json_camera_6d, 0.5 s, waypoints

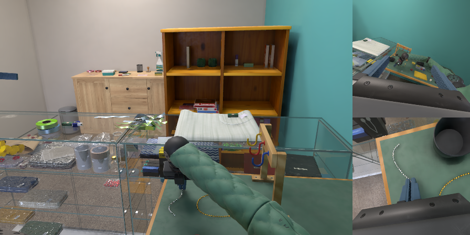R 23 252 1003, 9 72 69, 99 1 -14, 3. L -525 -119 809, 100 6 -4, -5 20 -98, 110. Camera 591, -3 -94 -33
{"right": {"position": [0.023, 0.252, 1.003], "rotation": [0.104, -0.694, 0.712, 0.990, 0.006, -0.140], "gripper": 0.003}, "left": {"position": [-0.525, -0.119, 0.809], "rotation": [0.052, -0.978, -0.202, -0.049, 0.200, -0.979], "gripper": 0.110}}

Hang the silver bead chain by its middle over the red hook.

{"right": {"position": [0.033, 0.094, 0.946], "rotation": [0.088, -0.605, 0.791, 0.935, -0.225, -0.276], "gripper": 0.000}, "left": {"position": [-0.525, -0.119, 0.809], "rotation": [0.051, -0.978, -0.204, -0.050, 0.201, -0.978], "gripper": 0.110}}
